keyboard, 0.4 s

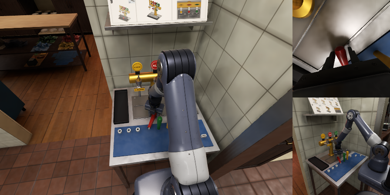R 51 733 507, 0 100 0, 93 0 -37, 44. Base. Head -8 47. Camera 756, 0 74 68, 100 0 0

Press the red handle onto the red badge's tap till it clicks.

> x23
